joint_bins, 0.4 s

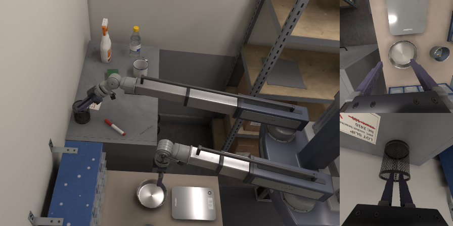R joints 9 216 216 22 -49 -32, 1039 -257 993, 69 18 -70, -25 97 0, 13. L joints -12 98 98 0 -90 12, 634 47 921, 0 0 -100, 0 100 0, 80. Torso joints 671. Camera 756 697 2229, -10 -61 -78, -99 0 13

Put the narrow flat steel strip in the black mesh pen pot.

133 111 111 160 145 132 42 128 128 128 128 128 128 255 128
